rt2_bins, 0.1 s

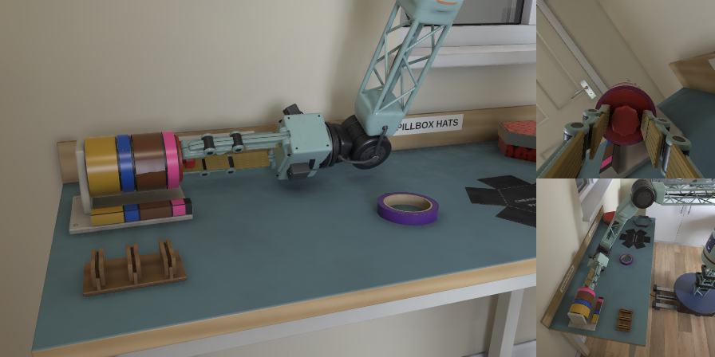R 916 528 81, 1 100 0, 73 -1 -69, 51. Camera 52 663 350, 90 -28 -34, -30 -95 0

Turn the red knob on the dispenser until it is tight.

0 128 128 129 128 96 128 181
